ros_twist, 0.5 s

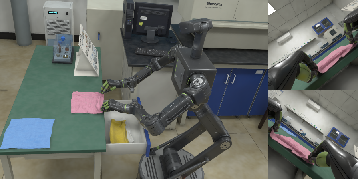R 549 -192 832, 73 15 -66, 65 13 75, 0, tips 15 42 125, 25 47 125, 8 49 127, -10 43 56, -22 42 51. L 551 0 833, 76 -18 -63, -61 13 -78, 0, tips 15 -34 124, 23 -46 124, 6 -45 124, -10 -41 62, -22 -39 56. Base. Camera 614 1409 1918, -15 -82 -55, -99 11 9

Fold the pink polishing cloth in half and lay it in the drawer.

right_twist: {linear: {x: -0.001, y: 0.000, z: 0.000}, angular: {x: 0.00, y: 0.00, z: 0.00}}
right_gripper: {position: 0.000}
right_thumb: {thumb_x: 0.000, thumb_y: 0.000, thumb_z: 0.000}
right_index: {index_x: 0.000, index_y: 0.000, index_z: 0.000}
right_middle: {middle_x: 0.000, middle_y: 0.000, middle_z: 0.000}
right_ring: {ring_x: 0.000, ring_y: 0.000, ring_z: 0.000}
right_little: {little_x: 0.000, little_y: 0.000, little_z: 0.000}
left_twist: {linear: {x: -0.001, y: -0.001, z: 0.002}, angular: {x: 0.00, y: 0.00, z: 0.00}}
left_gripper: {position: 0.000}
left_thumb: {thumb_x: 0.001, thumb_y: -0.009, thumb_z: -0.002}
left_index: {index_x: -0.001, index_y: 0.006, index_z: -0.002}
left_middle: {middle_x: 0.000, middle_y: 0.005, middle_z: -0.002}
left_ring: {ring_x: -0.001, ring_y: -0.003, ring_z: -0.011}
left_little: {little_x: -0.001, little_y: -0.005, little_z: -0.011}
cmd_vel: {linear: {x: 0.000, y: 0.000}, angular: {z: 0.000}}
